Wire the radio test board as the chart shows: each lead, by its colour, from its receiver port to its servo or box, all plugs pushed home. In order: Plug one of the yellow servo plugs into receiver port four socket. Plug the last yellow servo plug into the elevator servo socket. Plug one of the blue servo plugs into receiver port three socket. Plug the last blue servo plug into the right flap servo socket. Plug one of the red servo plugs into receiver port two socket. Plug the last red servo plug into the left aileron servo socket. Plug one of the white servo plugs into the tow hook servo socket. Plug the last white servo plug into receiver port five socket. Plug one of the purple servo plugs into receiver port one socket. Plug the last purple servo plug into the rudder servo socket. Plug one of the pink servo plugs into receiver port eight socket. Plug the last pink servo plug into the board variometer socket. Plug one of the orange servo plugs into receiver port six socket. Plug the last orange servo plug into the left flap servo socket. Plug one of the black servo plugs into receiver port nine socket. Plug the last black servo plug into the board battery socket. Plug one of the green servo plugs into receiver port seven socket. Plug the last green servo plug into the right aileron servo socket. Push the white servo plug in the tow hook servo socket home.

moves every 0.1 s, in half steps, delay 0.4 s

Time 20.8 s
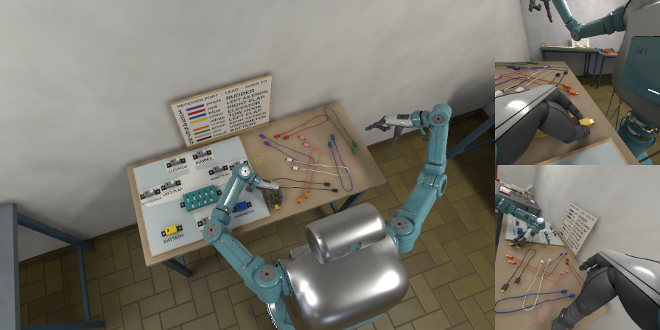C564 R637776416472595487416483551072t515488623i516605624m506544574e682789368 L532835363524571434406500466005t516467625i516438627m506457574e471806323

Lt501486495i503515494
Lm500500497
Li502515495m500500497
Lt500487496m500500497
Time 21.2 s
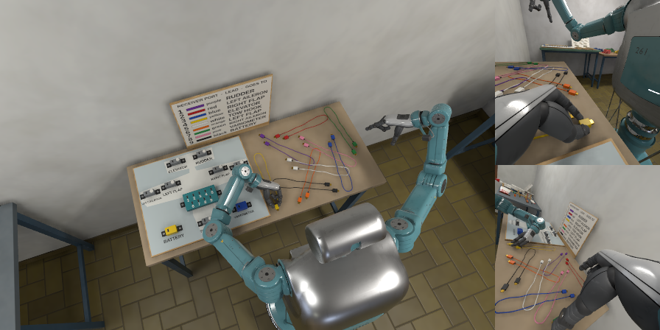C564 R637776416472595487416483551072t515488623i516605624m506544574e682789368 L532835363524571434406500466003t516467624i516440626m506456573e471806323

hold
Lm500500497
hold
L497502501
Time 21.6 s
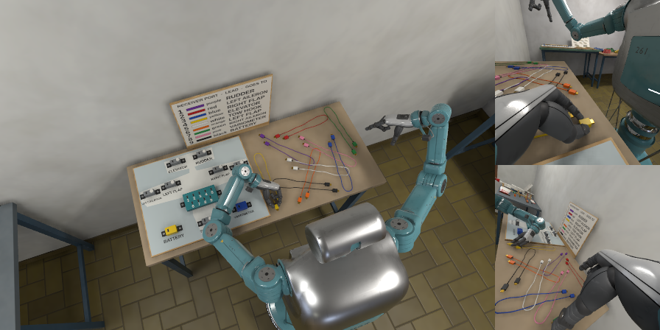C564 R637776416472595487416483551072t515488623i516605624m506544574e682789368 L532835363524571434406500466003t516466624i516441626m506456569e471806323

L496482500i502514495m500500497
L494456501
L489428503501498503500t500490498i502510497m500500497e482464506
L482414503503494507500t500494499i501507498m500499498e475452503
L472408504507488516500t500493498m500499500
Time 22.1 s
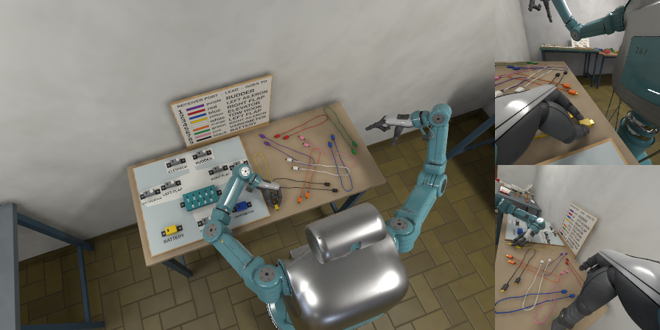C564 R637776416472595487416483551072t515488623i516605624m506544574e682789368 L532835363524571433406500466003t516467624i516441626m506456566e471805323

L464410506510482522500t500491498
L459420505512480526500t501490497i502509497
L456432506514480527500t501489497i502510497
L455444507514478527500t501488496i502512496m500500499
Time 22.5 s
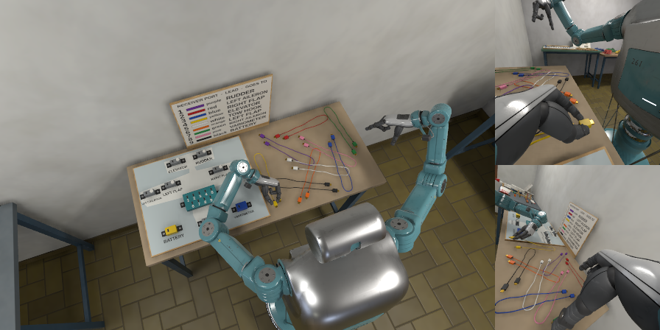C564 R637776416472595487416483551072t515488623i516605624m506544574e682789368 L529820364523573436407497463004t516468625i516441626m506456563e465796324

L455452507512478526500t501489497i501511497
L454460506511478528500t501491497i501509497
L454464506511480528500t501493498i501507498
L454468506514480527500m500500501
